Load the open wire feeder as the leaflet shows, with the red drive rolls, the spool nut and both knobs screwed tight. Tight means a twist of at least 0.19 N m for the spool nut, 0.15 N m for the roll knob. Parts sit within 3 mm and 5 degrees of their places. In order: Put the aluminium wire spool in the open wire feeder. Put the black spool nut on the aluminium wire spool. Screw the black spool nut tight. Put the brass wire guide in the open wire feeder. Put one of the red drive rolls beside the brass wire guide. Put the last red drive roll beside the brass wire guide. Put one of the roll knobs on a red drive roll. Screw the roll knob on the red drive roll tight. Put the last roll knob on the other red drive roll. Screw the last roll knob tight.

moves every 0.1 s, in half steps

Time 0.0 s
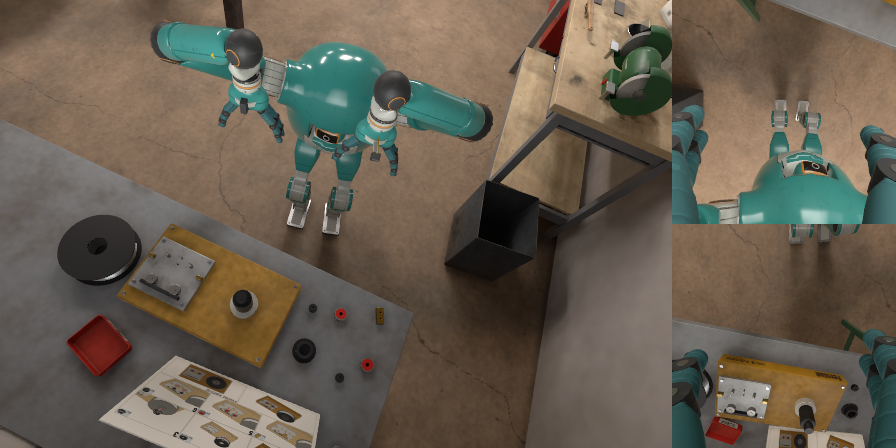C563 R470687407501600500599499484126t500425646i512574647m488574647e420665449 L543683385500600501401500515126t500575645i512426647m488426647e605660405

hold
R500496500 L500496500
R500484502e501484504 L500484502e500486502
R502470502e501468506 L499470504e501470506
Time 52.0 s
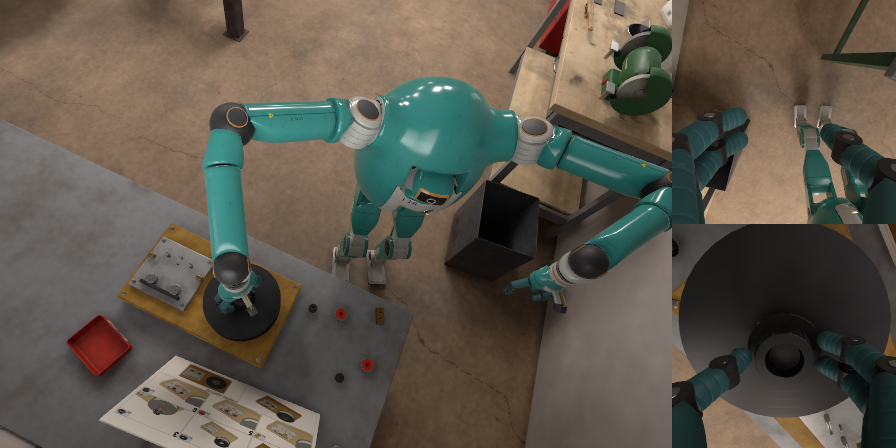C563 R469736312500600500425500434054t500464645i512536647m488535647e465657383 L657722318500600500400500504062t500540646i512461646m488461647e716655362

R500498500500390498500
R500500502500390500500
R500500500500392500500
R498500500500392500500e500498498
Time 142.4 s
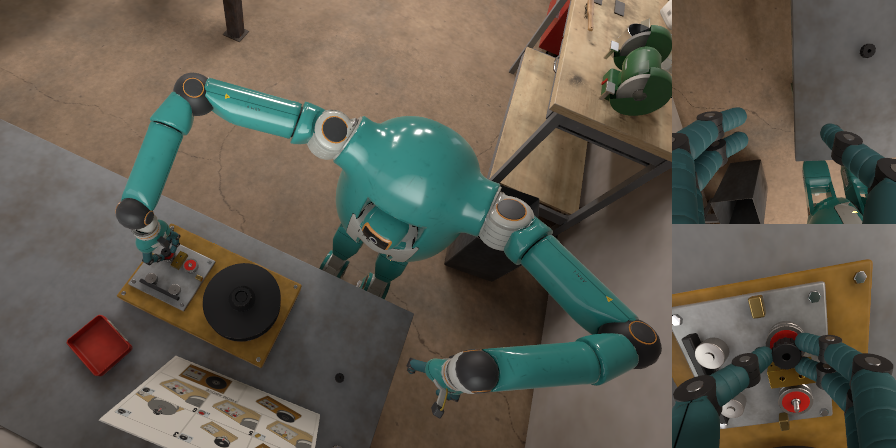C563 R413748345500600500551500586017t500483645i512517647m488516647e440665410 L584722264500600500413500549062t500540646i512461646m488461647e657655276

R500500500500546500500
R500500500500586500500i500481492m500481492
R498500502502606500500
R500500502502608500500e501494496
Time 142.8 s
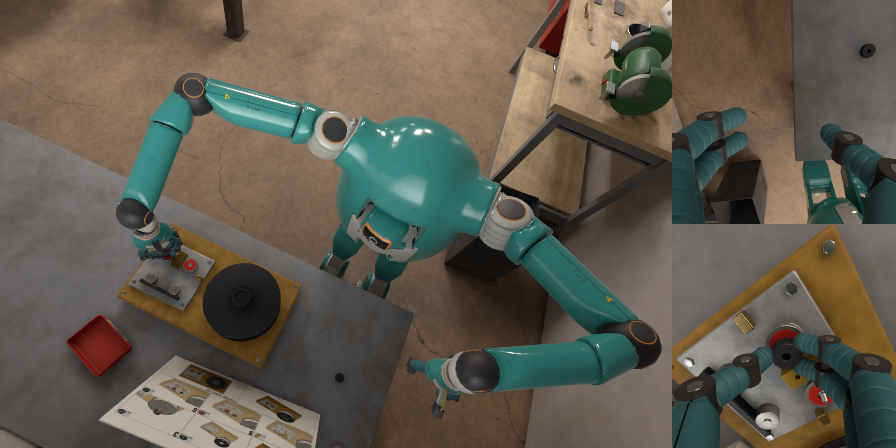C563 R413748345500600500588500547015t500483645i512516646m488515646e440665410 L584722264500600500413500549062t500540646i512461646m488461647e657655276

R500500502500610500500
R500500502500610500500
R502500502502610500500
R502500500502608500500
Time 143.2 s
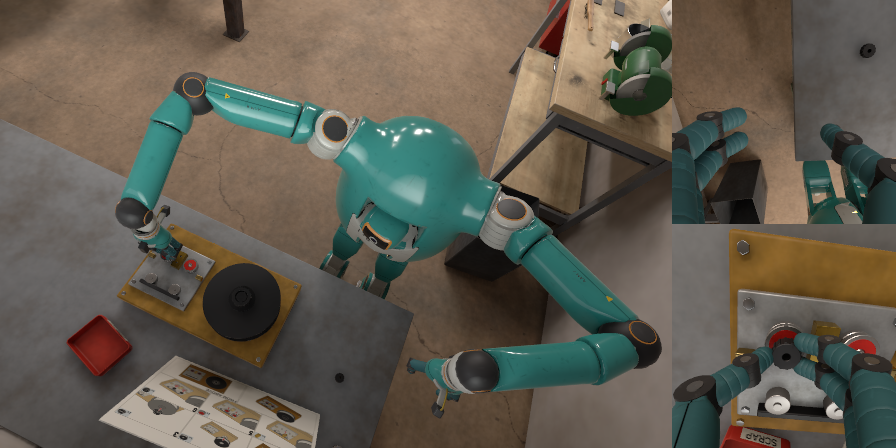C563 R413749346500600500594500465015t500483645i512516646m488515646e440665410 L584722264500600500413500549062t500540646i512461646m488461647e657655276

R502500500500608500500e502494502
R502498500500610500500
R502498500500608500500
R502500500502608500500
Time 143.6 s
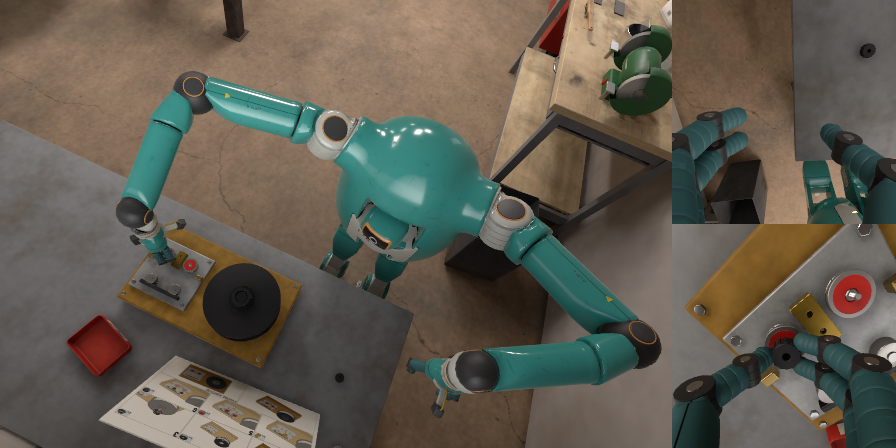C563 R413749346500600500538500407015t500483645i512516646m488515646e441664410 L584722264500600500413500549062t500540646i512461646m488461647e657655276

R504500499502610500500e501494496
R504498499500610500500
R502498498500610500500
R503500496500610500500
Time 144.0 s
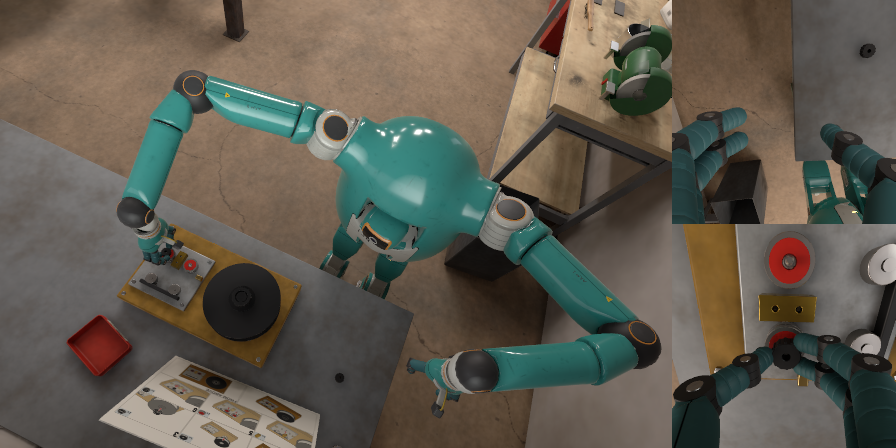C563 R413749346500600500466500406015t500483645i512516646m488515646e441663410 L584722264500600500413500549062t500540646i512461646m488461647e657655276

R503500496500608500500
R503498496500608500500e501494496
R501498496502610500500
R501500496502610500500
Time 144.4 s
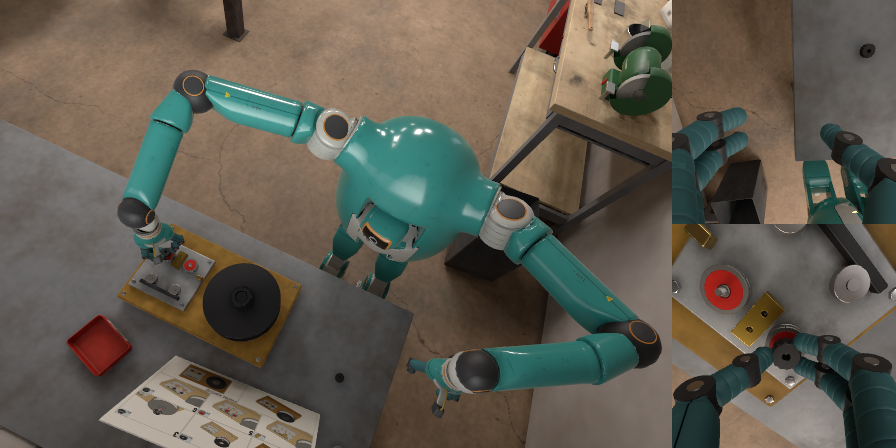C563 R414749346500600500404500471015t500483645i512516646m488515646e441663409 L584721264500600500413500549062t500540646i512461646m488461647e657655276

R501500496500610502500
R499498496500610502500
R499498496500608500500e501492494
R499500496500608500500
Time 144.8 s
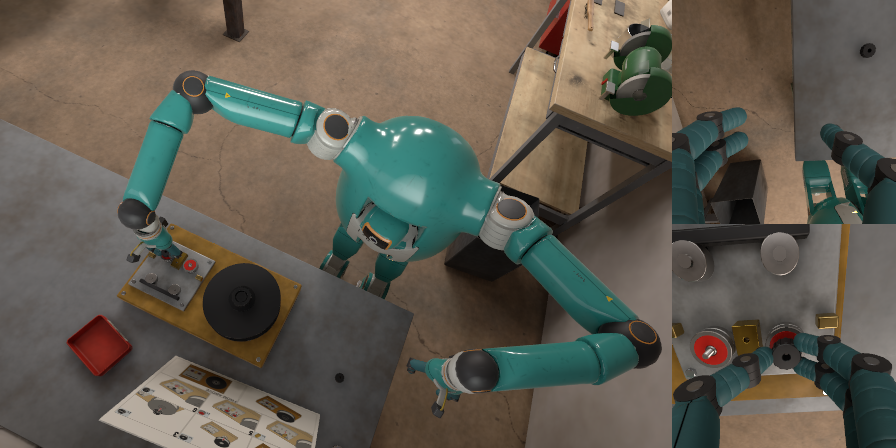C563 R414749345500600500414500551015t500483645i512516646m488515646e441662408 L584722264500600500413500549062t500540646i512461646m488461647e657655276

R498498498500610500500
R498498498500610500500
R496500497500608500500
R496498497500600500500
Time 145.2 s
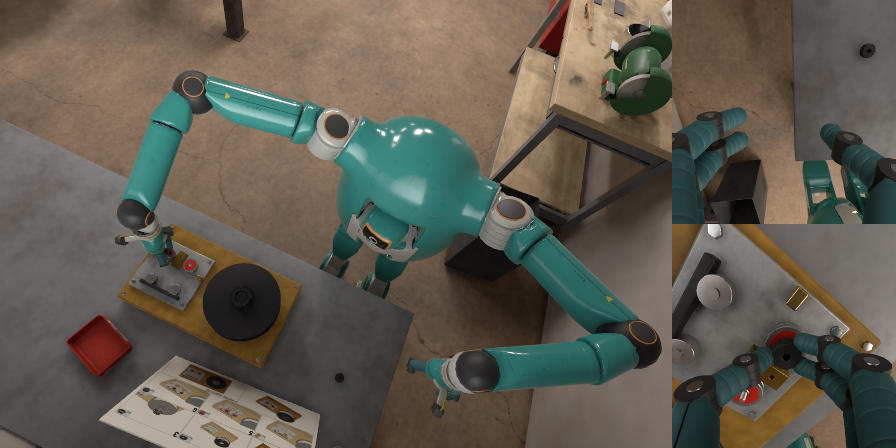C563 R414749345500600500480500598015t500483645i512516646m488515646e441662408 L584721264500600500413500549062t500540646i512461646m488461647e657655276

R498498500500564500500
hold
R498498500500504500500
hold
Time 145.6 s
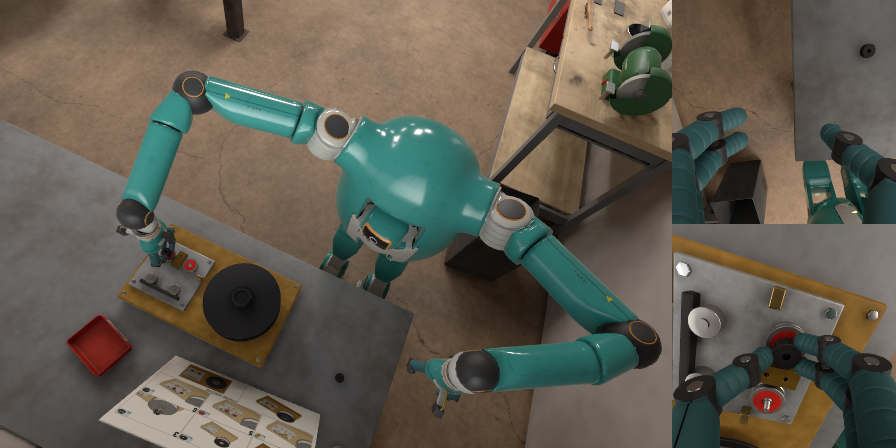C563 R413749345501600500509500600015t500483645i512516646m488515646e441662408 L584722264500600500413500549062t500540646i512461646m488461647e657655276

Rt500518492i500486495m500486495
Rt500506498i500495499m500495499
Rt500499500i500501500m500501500
Rt500498500i500502500m500502500
Rt500497499i500503499m500503499
Rt500496499i500503499m500503499
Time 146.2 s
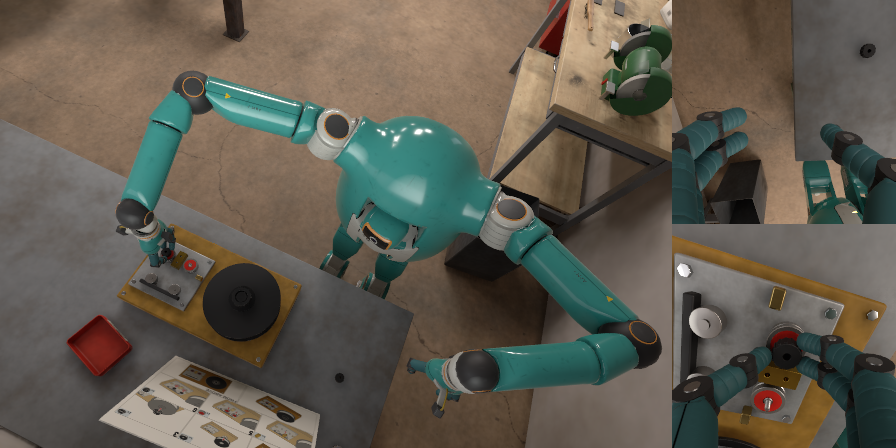C563 R413748345500600500509500600021t500480645i512519647m488518647e441662408 L584722264500600500413500549062t500540646i512461646m488461647e657655276

Rt500495500i500505499m500506499
Ri500504501m500506500
R502502500500492500500
R502502500500454500500m500501501e501494496
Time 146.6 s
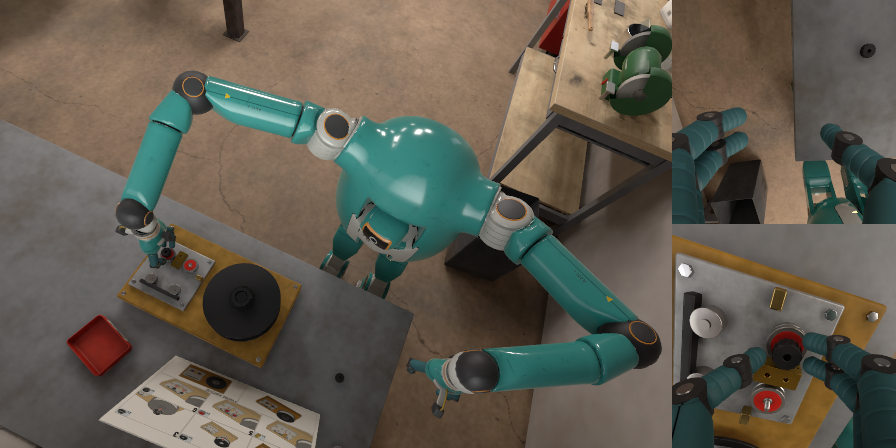C563 R413749345500600500506500600031t500476645i512524647m488524646e441662408 L584722264500600500413500549062t500540646i512461646m488461647e657655276

R502500500500412500500
R502498500500394500500m500499500
R502500502500392500500
R502500500498390500500
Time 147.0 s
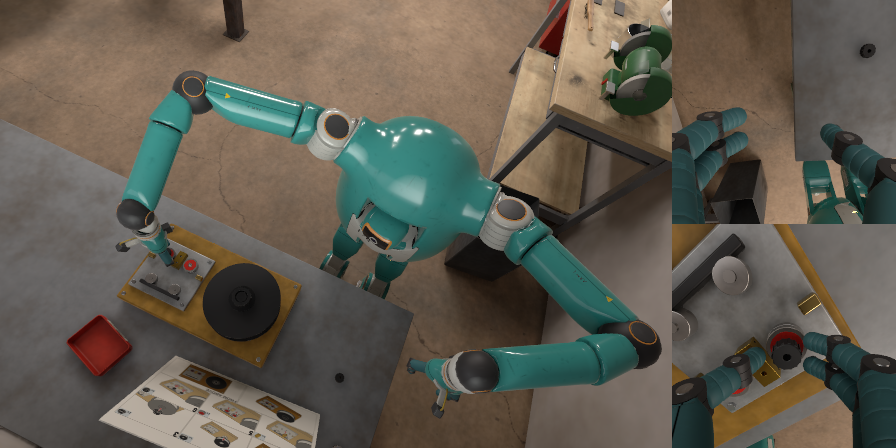C563 R414748345500600500446500584031t500476645i512524647m488524647e441662408 L584722264500600500413500549062t500540646i512461646m488461647e657655276

R502502502500390500500
R500500502500392500500e500500500
R500500500498392500500
R500500500498390500500
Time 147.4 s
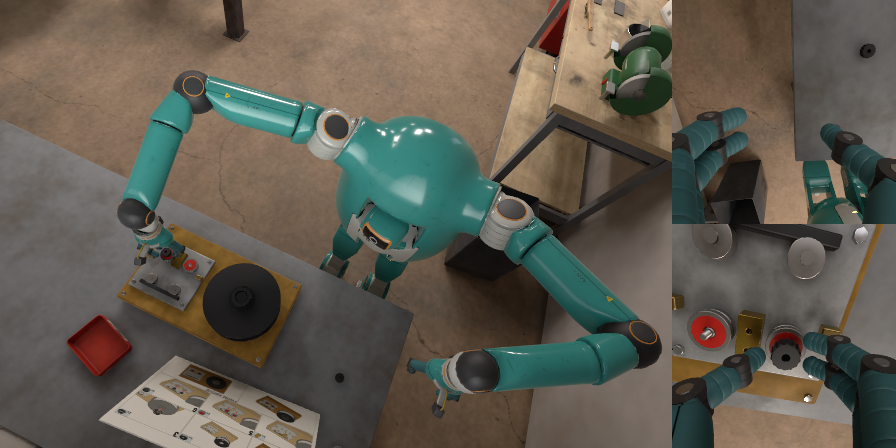C563 R414748345500600500400500506031t500476645i512524647m488524647e441663409 L584721264500600500413500549062t500540646i512461646m488461647e657655276

R500502502500390500500
R500500502500390500500e500498500
R500500502500392500500
R498498500500392500500
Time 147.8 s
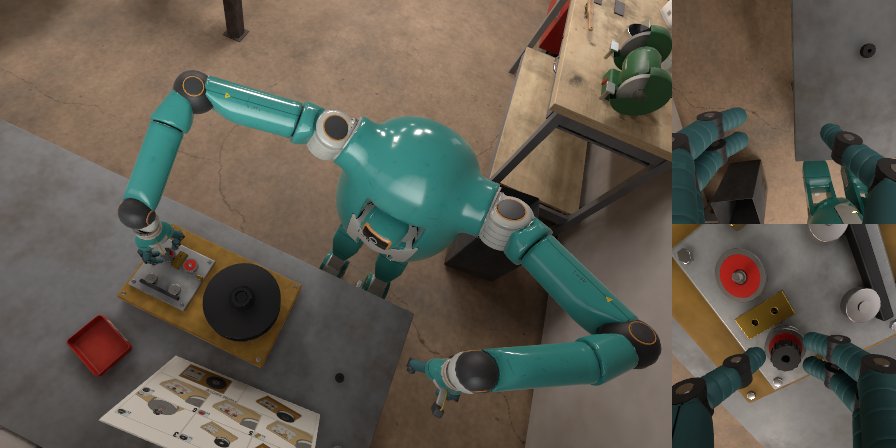C563 R414749346500600500428500430031t500476645i512524647m488524647e441663409 L584722264500600500413500549062t500540646i512461646m488461647e657655276

R498498502500390500500
R498500502500390498500
R498500500500392498500e501496496
R500502500498390500500
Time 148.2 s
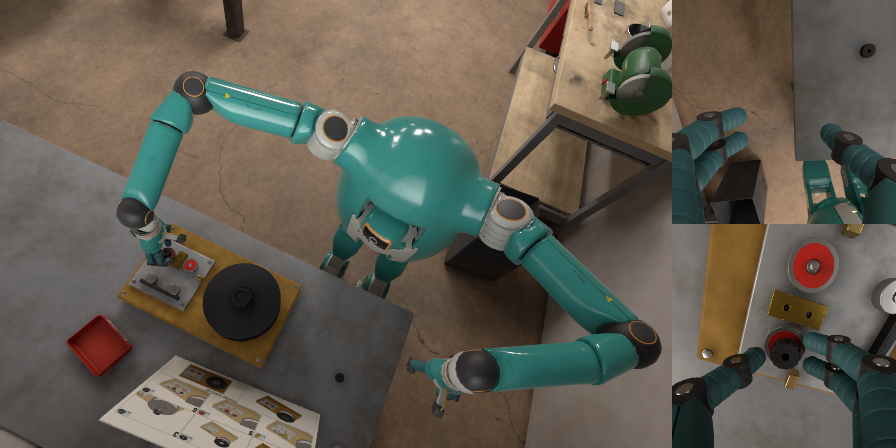C563 R413749346500600500503500400031t500476645i512524647m488524647e441664409 L584722264500600500413500549062t500540646i512461646m488461647e657655276

R498500500498390500500
R498502502500390500500
R498500498500392500500
R500500498500392500500
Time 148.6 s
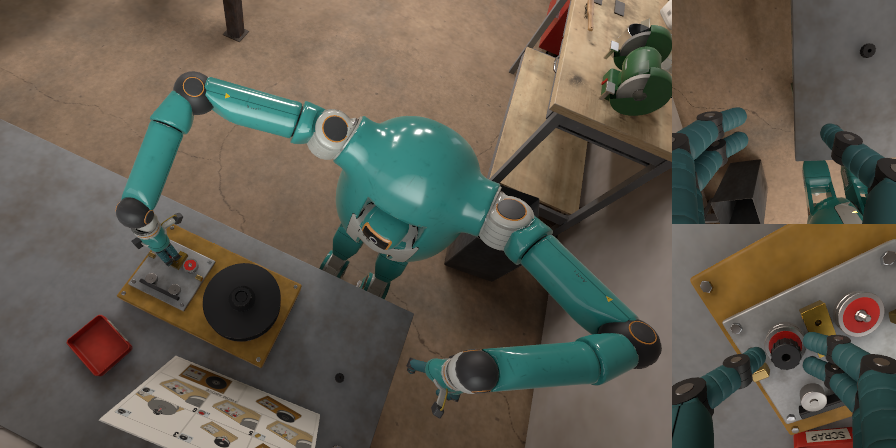C563 R413749346500600500577500436031t500476645i512524647m488524647e441665410 L584722264500600500413500549062t500540646i512461646m488461647e657655276

R500500498500392500500
R500500498498392500500e500496498
R500500498498390500500
R500498498500390500500
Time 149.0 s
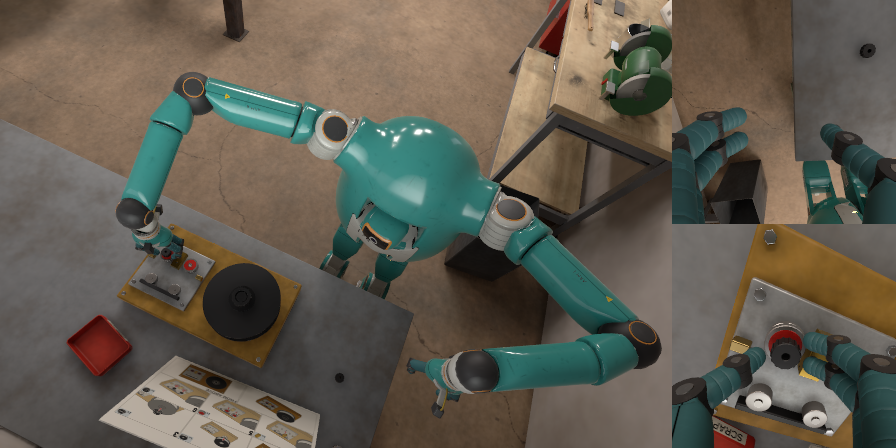C563 R413749345500600500599500514031t500476645i512524647m488524647e440665409 L584722264500600500413500549062t500540646i512461646m488461647e657655276

R500500500500392500500
R500500498498392500500
R500500500500400500500
R500500500500438500500
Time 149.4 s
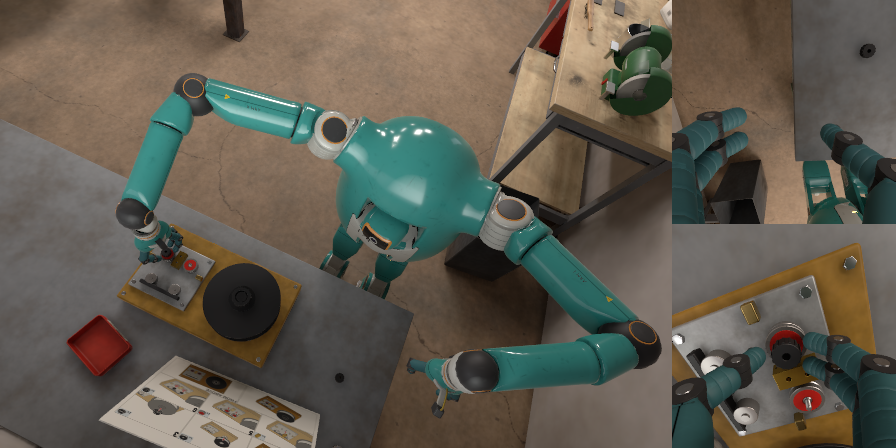C563 R413749345500600500559500581031t500476645i512524647m488524647e440666410 L584722264500600500413500549062t500540646i512461646m488461647e657655276

R500500498500478500500
hold
R500500500500500500500
hold
Rt500503501i500495500m500496500
